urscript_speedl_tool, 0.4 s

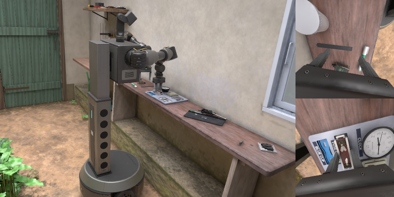R 134 664 2132, 0 100 -1, 85 0 53, 36. L 7 622 2349, 0 100 0, -95 0 -30, 91. Base. Camera 1516, 2 33 94, 100 -6 0

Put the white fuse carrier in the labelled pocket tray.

speedl(in_tool([-0.002, 0.000, 0.013, 0.00, 0.00, 0.00]), a=5) # right
rq_move(185) # right
speedl(in_tool([0.000, 0.000, 0.000, 0.00, 0.00, 0.00]), a=5) # left
rq_move(45) # left
set_base([0.000, 0.000, 0.000])
